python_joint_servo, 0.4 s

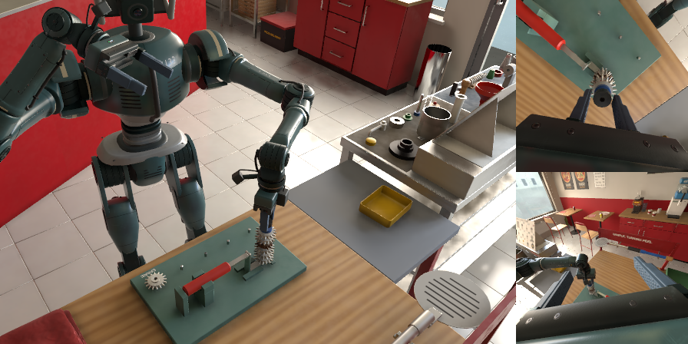R joints 90 40 -35 120 -103 82 26, 438 -87 587, 69 62 -37, 70 -70 14, 110. L joints 81 30 -83 79 -98 90 -92, 539 149 179, 1 -2 -100, -63 77 -2, 38. Torso joints 451. Base. Camera 1228 -327 977, -67 43 -61, 50 86 5
right.servo_j([1.571, 0.698, -0.613, 2.091, -1.806, 1.439, 0.451])
right.gripper.move(0.110)
left.servo_j([1.417, 0.522, -1.455, 1.387, -1.703, 1.565, -1.599])
left.gripper.move(0.038)
torso.move(0.451)
base.move(0.000, 0.000, 0.000)

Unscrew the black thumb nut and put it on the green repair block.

left.servo_j([1.423, 0.520, -1.464, 1.382, -1.696, 1.563, -1.897])
left.gripper.move(0.025)
